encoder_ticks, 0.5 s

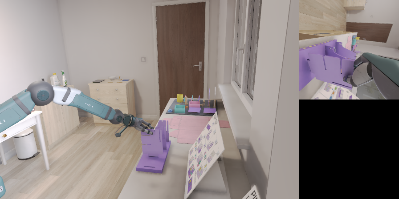R joints 42 55 71 -8 -64, 643 -547 175, 7 -78 -62, 100 7 3, 0, tips 14 40 124, 22 53 125, 3 54 126. Torso joints 649. Base. Camera -390 -777 669, 94 21 -28, 20 -98 -5
2520,2679,2856,1957,1325,0,14,40,124,22,53,125,3,54,126,649,0,0,2048

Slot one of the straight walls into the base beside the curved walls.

2524,2682,2861,1941,1341,0,17,57,117,20,44,121,4,48,123,649,0,0,2048
